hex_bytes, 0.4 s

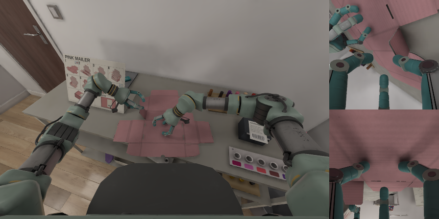R -18 588 389, -53 85 2, -44 -25 -86, 59, tips 0 -37 147, 32 19 147, -33 19 146. L -135 520 488, 76 65 -1, -65 76 1, 42, tips 0 26 146, 27 -15 147, -26 -15 146. Base. Head 0 49. Camera 616, 0 75 66, 100 0 0

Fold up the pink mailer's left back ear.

8087F97FB8008008007C780080080080D8027FC8008008007EE77AB25762801807B03800820802800800800800800800800800800800800
